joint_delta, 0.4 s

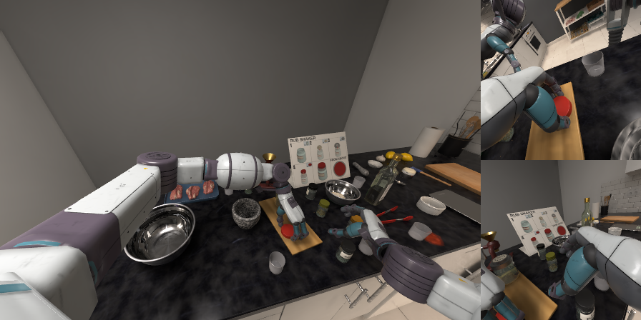R joints 64 64 -77 128 0 -54 127, 649 -172 1044, 48 52 -71, 86 -44 26, 88, tips 21 4 153, 30 112 155, 5 112 154. L joints 87 32 -93 87 115 -67 -78, 617 4 945, 0 0 -100, 55 83 0, 54, tips 22 -23 153, 31 -96 155, 6 -99 154. Torso joints 551. Base. Camera 136 33 1554, 80 31 -51, 37 -93 0

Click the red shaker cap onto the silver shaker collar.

R500500500500500500500501t500499500m500500500 L549517514534522486556485t502464490i499524495m500515497 B500500500
